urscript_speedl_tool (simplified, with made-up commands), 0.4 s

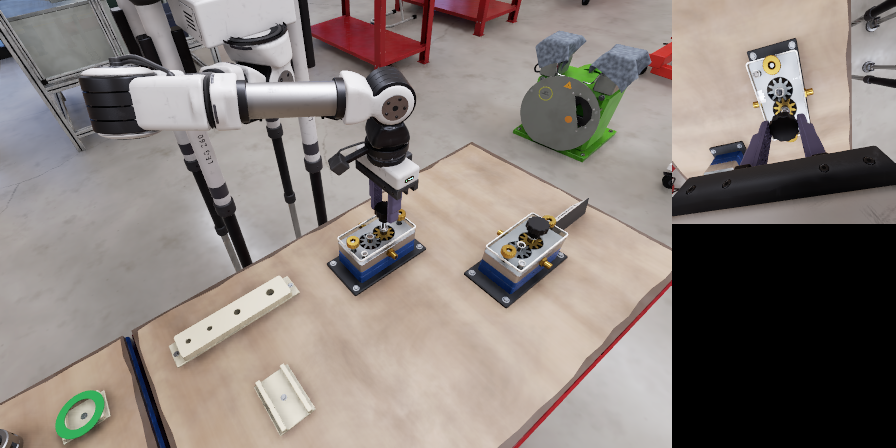R 54 481 500, 0 100 0, -57 -1 82, 36. Base. Camera 615, -5 72 70, 100 7 0

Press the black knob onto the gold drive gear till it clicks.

speedl(in_tool([0.001, 0.003, 0.014, 0.00, 0.00, 0.00]), a=5)
rq_move(252)
set_base([0.000, 0.000, 0.000])
